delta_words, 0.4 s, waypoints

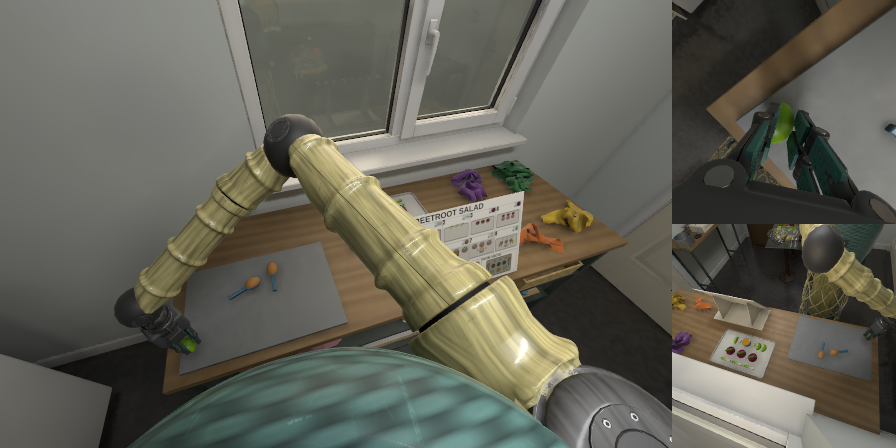R -424 763 239, 1 100 0, 57 0 82, 21. Base. Head -15 48. Camera 820, 0 74 67, 100 0 0

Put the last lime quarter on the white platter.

R right 1 up 12 away 1 tipaway 0 close 6 B500500500
